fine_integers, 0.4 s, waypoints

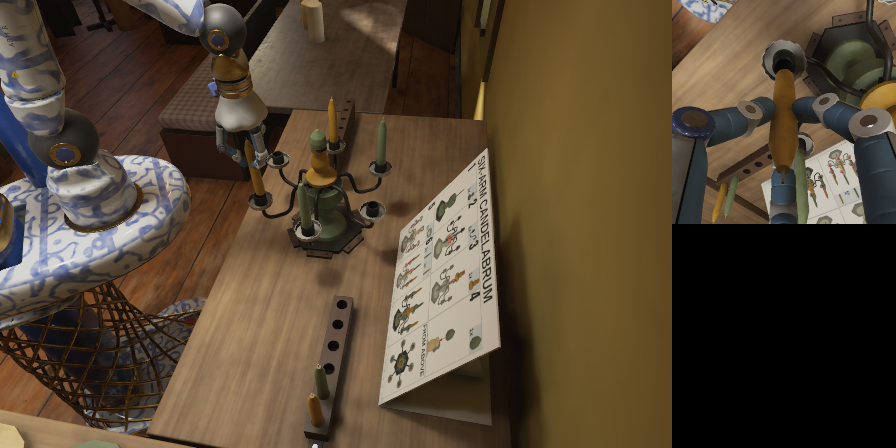R 368 -121 1023, 0 1 -100, 97 -24 -1, 13, tips 0 -15 145, 13 8 145, -12 7 145. Base. Camera 265 -824 1551, 25 64 -72, 91 -41 -5
36759,-12122,102283,-24670,-19301,-43,1320,0,-1514,14528,1287,757,14512,-1206,654,14471,0,0,0

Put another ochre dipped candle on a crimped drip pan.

36394,-11621,101164,-24511,-19178,-305,0,0,-569,14090,-13,31,13803,87,-20,13685,4,1,-1
